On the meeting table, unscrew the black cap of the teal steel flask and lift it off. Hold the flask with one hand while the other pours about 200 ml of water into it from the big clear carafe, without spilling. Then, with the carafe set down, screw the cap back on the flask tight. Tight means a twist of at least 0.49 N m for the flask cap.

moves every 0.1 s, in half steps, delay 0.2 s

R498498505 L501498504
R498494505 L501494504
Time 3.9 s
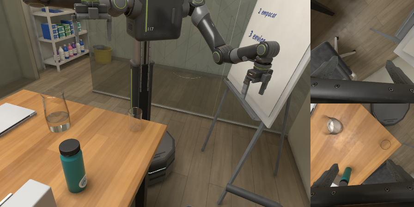C531 R443551456500600500590500544110e379513488 L619604463500600501590500544110e597576527

R498480505e502494495 L501480502e501478496
R498464505e502478495 L501464502e501462496
R498452507e503474490 L501452504e501454496
R498454507e503476490 L500454506e501456496
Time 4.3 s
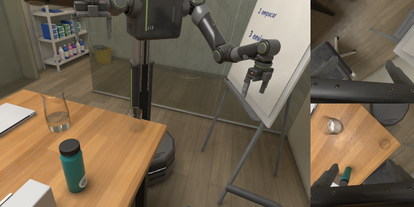C531 R443547456500600500590500544110e379512488 L619601462500600501590500544110e597574527

R498456505e504476492 L499456504e501456496
R498460505e504476492 L501460502e499458496
R499462504e502476493 L501462502e499458496
R499472504e501474496 L501474504e497462499
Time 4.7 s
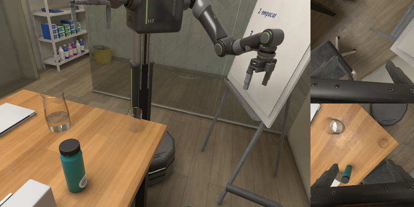C531 R443537456500600500590500544110e379503488 L619591463500600501590500544110e597565527

Re499488498 L501488504e496476501
hold
hold
hold
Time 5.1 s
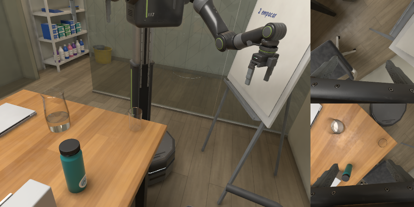C531 R443533456500600500590500544110e379496488 L619587463500600501590500544110e597558527

hold
hold
R500498506499502498500
R507502508502504495500
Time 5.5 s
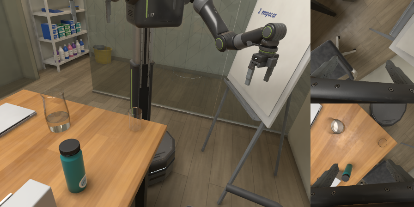C531 R443533456500600500590499544110e379496488 L619587462500600501590500544110e597558527

R518508509504506488500
R528512507509510482500
R539512508511514477500
R549514508515518469500
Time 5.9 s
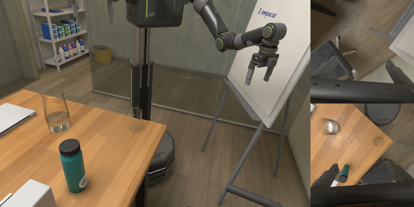C531 R446534457507600503591493541110e379496488 L619587462500600501590500544110e597558527

R556512510519522464500
R565508509522526461500
R570502506527532457500
R574496500534538452500
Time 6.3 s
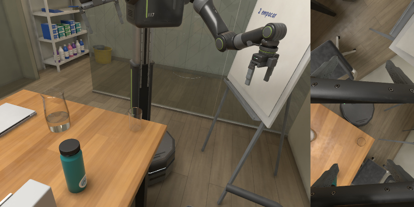C531 R460538458536592515590462520110e379505487 L619587462500600501590500544110e597558527

R574488494540544450500
R572480482546550448500
R565474467551554446500
R551470453559558444500
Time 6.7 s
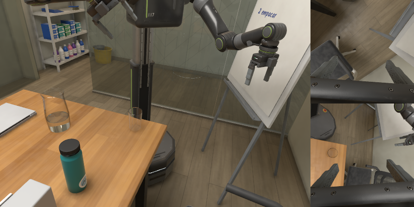C531 R476536455572566521569432476110e380516487 L619587462500600501590500544110e597558527

R537470434565562444500
R516476416572566444500
R493480394577568440500
R468478369576570438500
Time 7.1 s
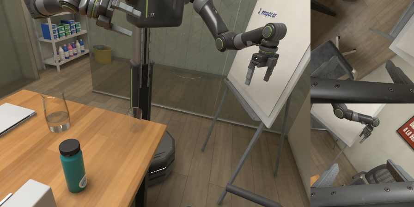C531 R485531443596527507523437426110e380526490 L619587462500600501590500544110e597558527

R441472349571572435500
R416474336569572432500
R393490336569572430500
R376518348568570428500
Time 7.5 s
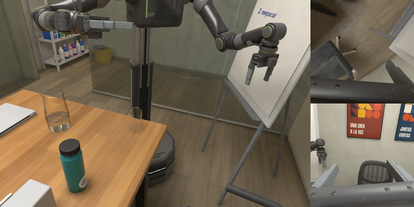C531 R473526407587487452452503412110e383540493 L619587463500600501590500544110e597558527

R363552367569568425500
R359582392569568425500
R360610419569566425500
R372634447568564428500
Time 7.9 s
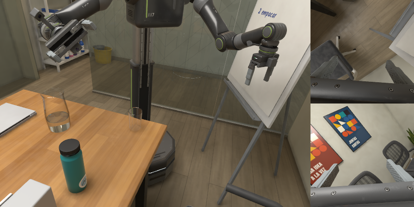C531 R448534378548488413438565456110e388547492 L619587462500600501590500544110e597558527

R390652476567562430500
R413658500566560435500
R438648515563558438500
R463622521558554442500
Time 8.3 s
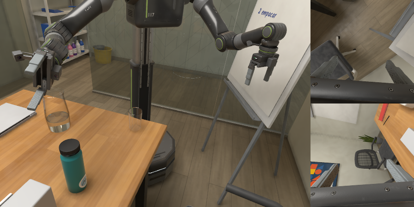C531 R420571368501531405486594530110e396556490 L619587462500600501590500544110e597558527

R487588517553550444500
R509556514548546448500
R527538516544540451500
R541526520541534454500
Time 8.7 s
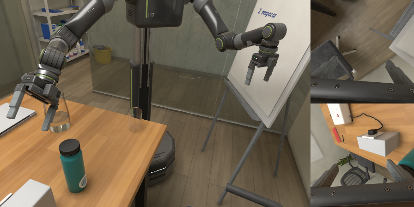C531 R416592371490569429542568560110e404557482 L619587462500600501590500544110e597558527

R546516522539528459500
R549508525536522464500
R549502525532518470500
R546496522527514474500
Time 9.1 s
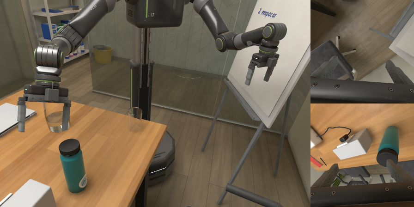C531 R426597375503589454572530563110e412553473 L619587462500600501590500544110e597558527

R541492522524510479500
R534492520519508483500
R526492514514506487500
R516492509508504493500
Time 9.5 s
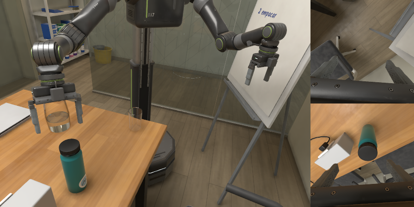C531 R434597379514594470580507560110e416551469 L619587462500600501590500544110e597558527

R507494508503502497500
hold
hold
hold
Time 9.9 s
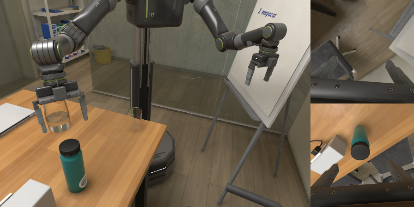C531 R437596380518595475582500558110e417550468 L619587462500600501590500544110e597558527

hold
hold
R501496504
R502494506
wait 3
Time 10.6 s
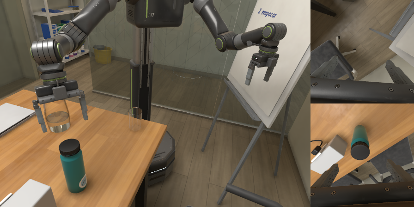C531 R437596380518595475582500558110e417550468 L619587462500600501590500544110e597558527

R500520500500500500474
R501542496
R503554490
R507558489
R506556492
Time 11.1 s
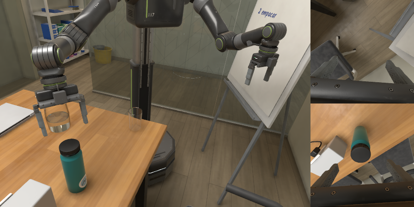C531 R437602379518595475582500558110e421551466 L619587463500600501590500544110e597558527

R506546494
R504532494
R506520498
R503508503
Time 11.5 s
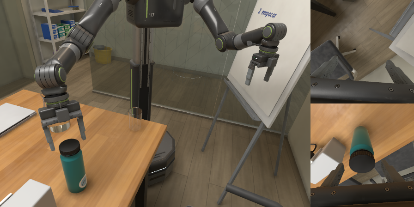C531 R438613377518595475581499558084e427551464 L619587462500600501590500544110e597558527

hold
hold
R500496506500500500460
R501496504500500500460
R501496504500500500460
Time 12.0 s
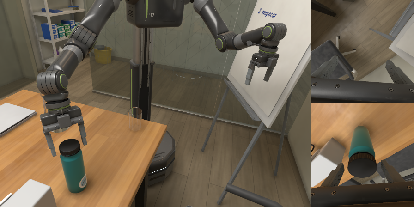C531 R438617376518595475581500558084e430550462 L619587462500600501590500544110e597558527

hold
hold
R502496506500500500460
R502496506500500500460
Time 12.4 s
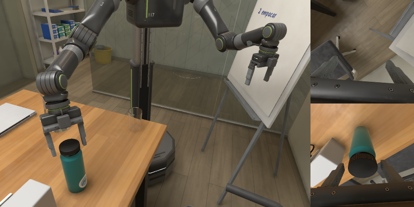C531 R438617376518595475581500558069e430550462 L619587462500600501590500544110e597558527

R502496506498500501490
R502496506498500501490
R500496506500500500490
hold
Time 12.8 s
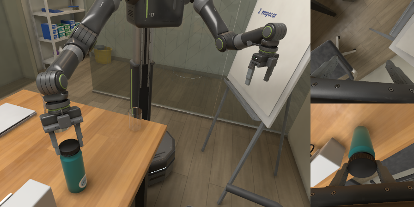C531 R438617376518595475581500558060e430550462 L619587462500600501590500544110e597558527

hold
hold
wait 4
R501496508
hold
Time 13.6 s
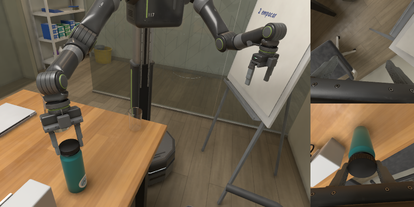C531 R438617376518595475581500558060e430550462 L619587462500600501590500544110e597558527

hold
R500488506500498500500 L492504496498494505488
R503480508501494502500 L483510487496488512500
R513472506498490501500 L471514484496486518500
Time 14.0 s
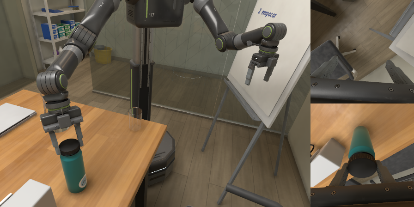C531 R438617376518595475581500559060e429550463 L618587462499600500589501546110e597558527

R522472509498488501500 L466516486498482524500
R534472514500484500500 L461518486498478526500
R548474517500482500500 L459520487499476528500
R555480517500482500500 L459520485498476530500
